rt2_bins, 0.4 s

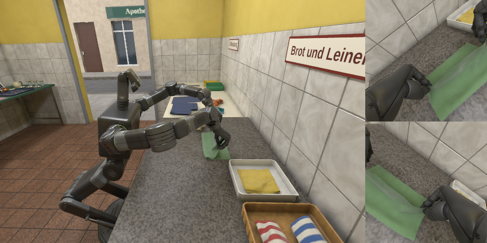R 592 -125 80, -14 17 -98, 99 6 -13, 0, tips 12 45 123, 21 48 125, 6 54 128, -13 47 121, -28 49 109. L 607 106 80, -17 -13 -98, -95 28 13, 0, tips 14 -44 123, 22 -49 125, 8 -51 127, -12 -47 122, -28 -49 109. Base. Camera 381 -968 604, 1 91 -41, 100 -3 -3

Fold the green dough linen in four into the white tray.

0 144 126 112 128 147 122 254 128 128 128 128 128 128 128 128 128 128 128 128 128 128 128 145 127 112 133 147 129 255 128 128 128 128 128 128 128 128 128 128 128 128 128 128 128 128 128 128
